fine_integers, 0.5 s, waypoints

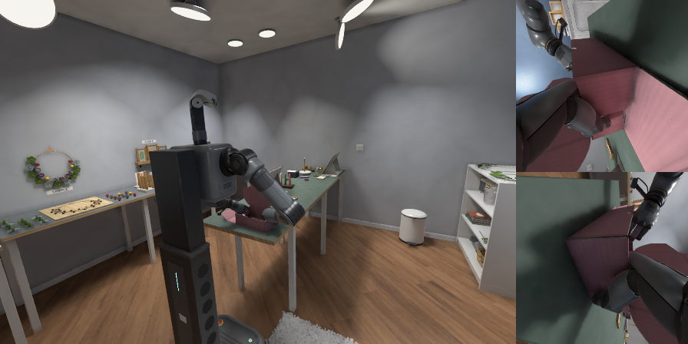R 503 -89 30, 69 -4 -73, 5 100 0, 8, tips 17 30 124, 24 54 125, 6 55 124, -13 55 121. L 512 136 55, 84 -7 -54, 9 100 1, 1, tips 19 -37 123, 24 -55 125, 6 -53 126, -14 -43 57. Base. Camera -655 -731 649, 82 53 -20, 53 -85 -4
50314,-8851,2955,616,23813,-263,805,1668,2985,12355,2411,5418,12504,560,5464,12441,-1326,5475,12113,51234,13614,5497,997,21380,-360,74,1874,-3719,12334,2424,-5549,12475,560,-5338,12559,-1358,-4315,5676,0,0,0

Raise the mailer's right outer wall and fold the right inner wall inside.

50306,-9008,2718,590,23753,-308,0,2069,6223,10939,2307,3770,11574,560,4223,11948,-1314,4932,11955,46599,15064,10223,951,23382,-272,3425,1767,-1834,12338,2548,-7291,12466,560,-7353,12431,-1358,-4215,6176,-2,0,0
